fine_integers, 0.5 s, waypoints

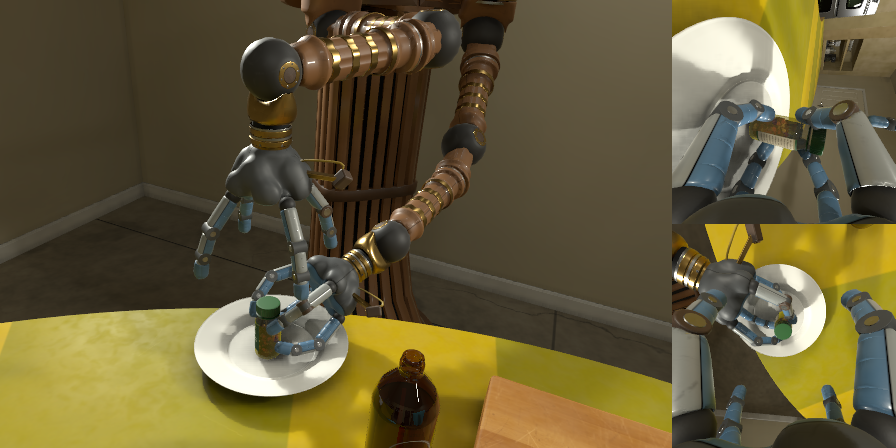R 732 -570 208, 0 0 -100, 16 -99 0, 195, tips 0 -110 178, 110 0 178, 0 109 179, -110 0 179. L 729 -565 56, 28 -90 -34, 75 -2 66, 54, tips 0 36 178, 34 3 178, -2 -38 178, -39 0 179. Camera 1403 -746 614, -82 35 -45, 36 93 7
73158,-57020,20800,-31307,-2535,-48,19540,0,-11037,17838,11023,5,17844,7,10943,17887,-10997,1,17862,72880,-56484,5603,16509,9938,-3304,5439,0,3581,17809,3448,340,17822,-215,-3819,17799,-3884,-15,17883

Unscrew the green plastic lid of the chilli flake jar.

73183,-57025,20780,-31307,-2536,-45,18290,0,-9933,18153,10258,5,18047,7,10263,18078,-10231,1,18065,72877,-56424,5298,16572,9931,-3265,3911,-100,2783,17492,2430,-709,17429,806,-2775,17374,-2190,740,17218
